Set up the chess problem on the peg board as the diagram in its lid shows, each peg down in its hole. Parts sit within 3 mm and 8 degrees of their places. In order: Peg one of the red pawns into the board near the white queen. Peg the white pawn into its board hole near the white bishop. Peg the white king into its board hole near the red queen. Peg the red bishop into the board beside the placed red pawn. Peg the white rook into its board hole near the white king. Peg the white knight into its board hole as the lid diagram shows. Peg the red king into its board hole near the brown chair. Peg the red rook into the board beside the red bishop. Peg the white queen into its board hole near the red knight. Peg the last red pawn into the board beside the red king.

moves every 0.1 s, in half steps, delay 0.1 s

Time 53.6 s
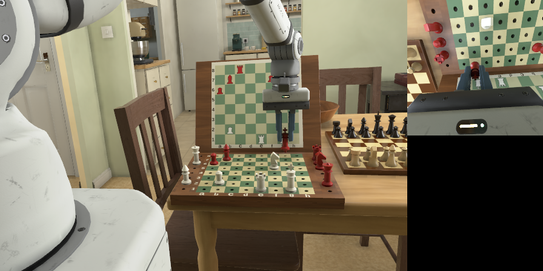C516 R549566455500600500401500517017e505465386

R500502500
hold
hold
R500502500
R500508500
R500512500
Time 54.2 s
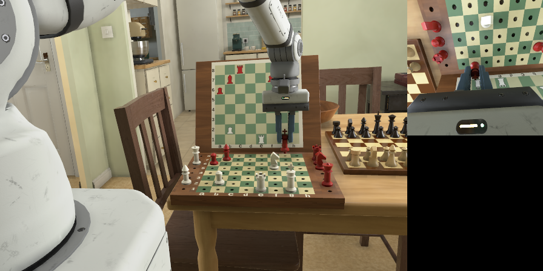C516 R549568455500600500401500517017e505466386

R500512500
R499512498
R499514498
R499516498
R500516500
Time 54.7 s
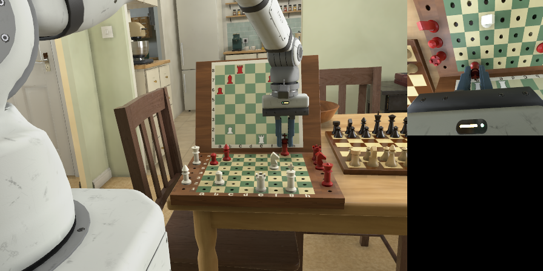C516 R549571455500600500401500517017e505467386

hold
hold
R500504500500500500510
R500502500
R500500500
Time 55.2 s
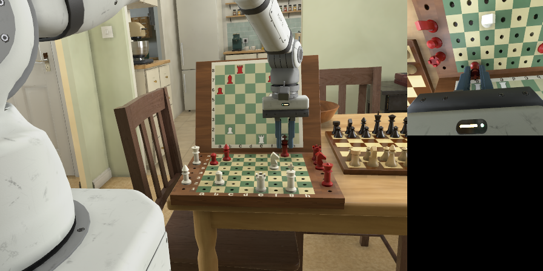C516 R549571455500600500401500517027e505468386

hold
hold
hold
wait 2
R500492500
R500480500
